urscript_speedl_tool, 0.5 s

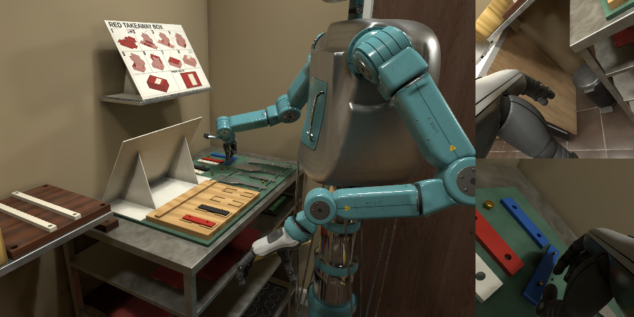R -32 535 1554, 3 100 7, 33 -8 94, 8, tips 17 30 106, 18 64 108, 6 43 74. L 72 528 678, 0 100 0, 100 0 1, 96, tips 15 12 123, 21 -106 124, 4 -106 125. Base. Camera 1432, 0 32 95, 100 0 0

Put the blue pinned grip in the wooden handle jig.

speedl(in_tool([0.015, -0.002, 0.035, -0.01, 0.02, 0.00]), a=5) # right
rq_move(232) # right
set_thumb([0.000, 0.000, 0.000]) # right
set_index([0.000, 0.000, 0.000]) # right
set_middle([0.000, 0.000, 0.000]) # right
speedl(in_tool([0.000, 0.000, 0.000, 0.00, 0.00, 0.00]), a=5) # left
rq_move(0) # left
set_thumb([0.000, 0.000, 0.000]) # left
set_index([0.000, 0.000, 0.000]) # left
set_middle([0.000, 0.000, 0.000]) # left
set_base([0.000, 0.000, 0.000])
